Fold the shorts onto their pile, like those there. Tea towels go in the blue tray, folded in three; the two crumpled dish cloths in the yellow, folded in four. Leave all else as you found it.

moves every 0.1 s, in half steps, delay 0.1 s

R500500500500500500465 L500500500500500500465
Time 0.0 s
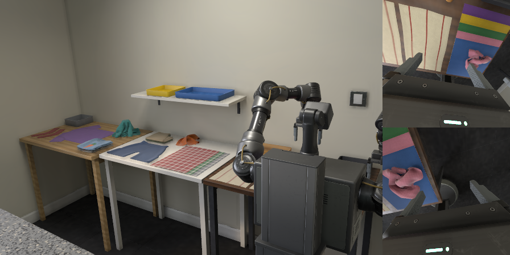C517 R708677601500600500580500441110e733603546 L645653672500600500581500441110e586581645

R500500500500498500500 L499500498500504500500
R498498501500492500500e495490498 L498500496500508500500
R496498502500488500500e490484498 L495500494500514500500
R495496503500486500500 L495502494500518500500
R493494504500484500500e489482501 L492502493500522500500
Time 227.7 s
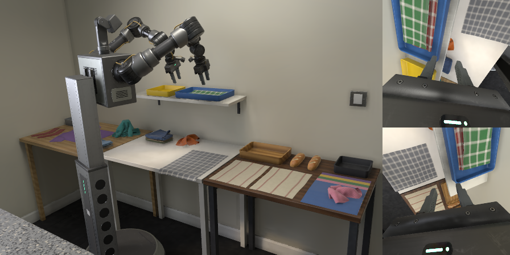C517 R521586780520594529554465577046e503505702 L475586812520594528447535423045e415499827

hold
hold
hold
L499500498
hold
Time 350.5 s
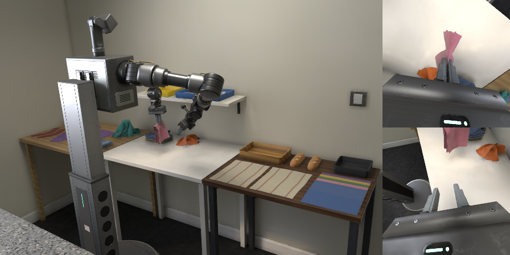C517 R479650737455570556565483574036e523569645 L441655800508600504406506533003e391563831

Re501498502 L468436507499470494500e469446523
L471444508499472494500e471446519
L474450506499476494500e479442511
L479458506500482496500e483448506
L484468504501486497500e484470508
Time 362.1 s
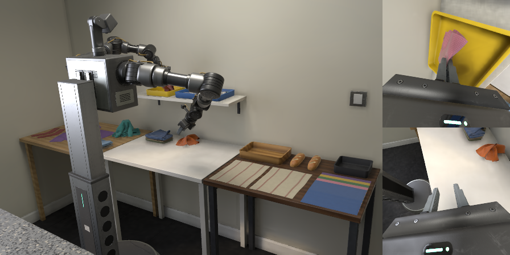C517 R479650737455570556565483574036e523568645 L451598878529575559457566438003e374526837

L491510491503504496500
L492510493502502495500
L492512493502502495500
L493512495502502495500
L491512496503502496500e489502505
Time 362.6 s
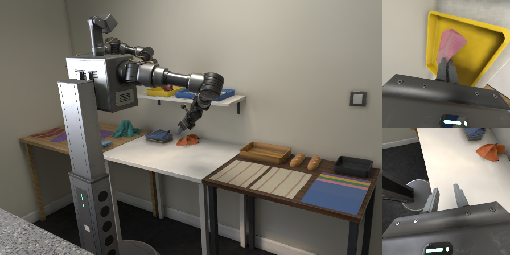C517 R479650737455570556565483574036e523568645 L449601876533573560458568440003e370527840

L493512495503502496500e491502505
L492512493503502496500e489504505
L493514495502502495500e488506506
L493514495502502495500e486508507
L494514496502502495500
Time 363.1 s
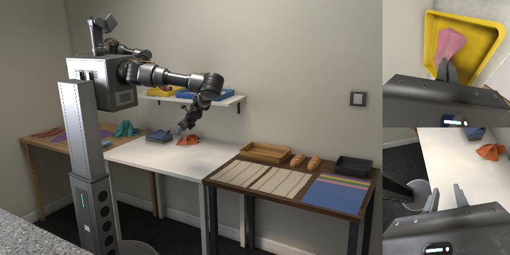C517 R479650736455570556565483574036e523568646 L447604874536570561459571442003e367528841

L495516494503502496500
L495516494503502496500
L495518494502504495500
L494518496
L495518498500502496500
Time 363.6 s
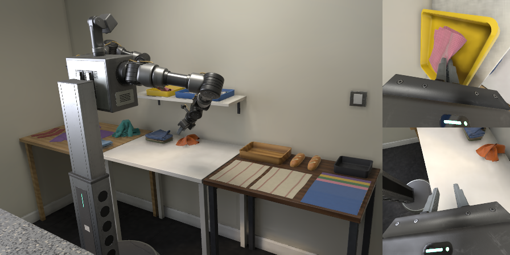C517 R479650737455570556565483574036e523568645 L446608873540568561461573444003e364531843

L496512497501502497500
hold
hold
L500500500
hold
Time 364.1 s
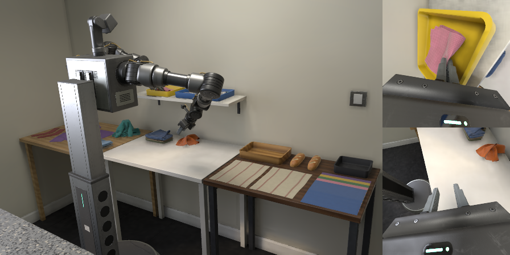C517 R479650737455570556565483574036e523568645 L445611872542567561461574445003e363533844

hold
L497504499
L496508496
L495512494498500501500
L495510494498500501510
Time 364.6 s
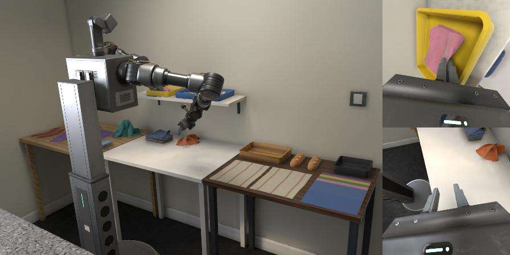C517 R479650737455570556565483574036e523568645 L445612872542567561461574445003e363534844

L497506495498500501506
L498502496
hold
hold
hold
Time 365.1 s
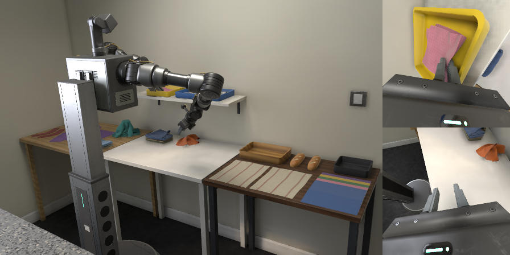C517 R479650737455570556565483574036e523568645 L444613871542568560461573444008e363535844

L500500500500500500504
hold
hold
hold
L499500498500500500505
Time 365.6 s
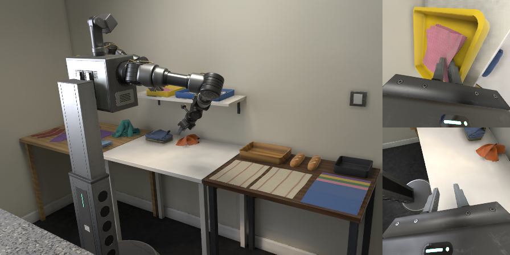C517 R479650737455570556565483574036e523568645 L444613871542568560461573444012e363535844

hold
L497500499
L497500499
L496498497
L495494494
L493490490498500501503
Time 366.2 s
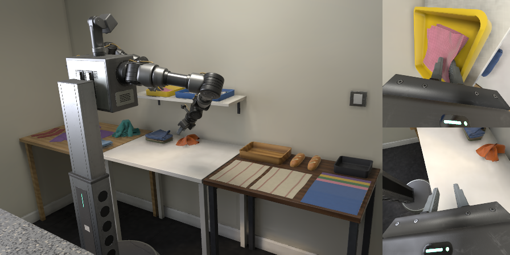C517 R479650737455570556565483574036e523568645 L444613871542568560461573444017e362534844

L492486488
L492484488496500502500
L492484488
L492482488496500502508
L489482488497500504500
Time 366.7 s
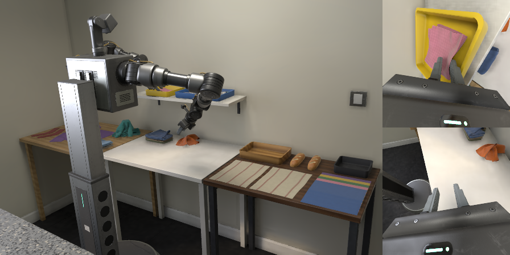C517 R479650736455570556565483574036e523568645 L442610868541570559460572443020e361532844

L488476486497500504500
L487472484496500502500
L489466483495500503500e494466492
L487464482495500503500
L486462480496500504500
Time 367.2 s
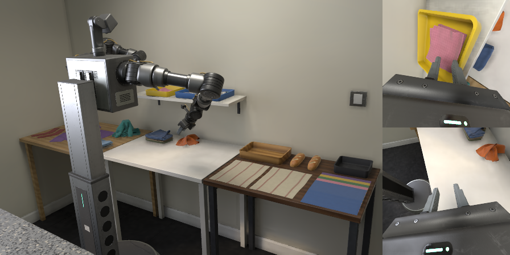C517 R479650737455570556565483574036e523568645 L439604865540572557459569441028e359526843

L482468478494498505500
L483470475492500506512
L477472469493506508500
L471474461495512512500
L465474448493516517500
